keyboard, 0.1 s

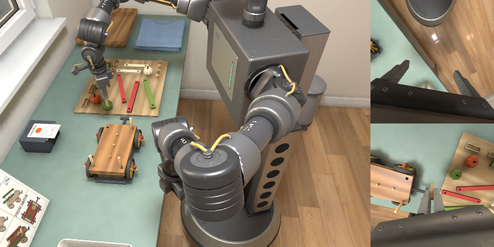R -334 816 955, 0 100 0, -43 0 90, 9. L -32 822 485, 0 100 0, 62 0 -79, 110. Base. Camera 1761, 0 72 69, 100 0 0

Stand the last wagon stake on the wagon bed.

R> d2 f2 s23 x9
